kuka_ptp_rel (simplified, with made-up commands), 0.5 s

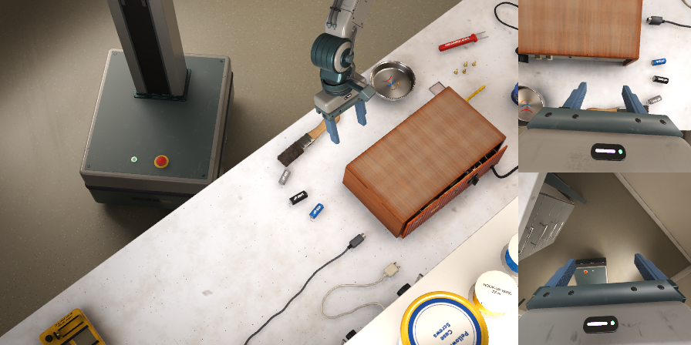R joints 46 0 66 0 -112 0, 724 -239 175, 0 0 -100, 0 -100 0, 110. L joints -33 82 108 47 -52 77, 416 607 101, 28 24 -93, 68 -73 1, 66. Torso joints 885. Camera 1223 530 1474, -44 -7 -89, -10 99 -3

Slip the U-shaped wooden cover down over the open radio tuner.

END
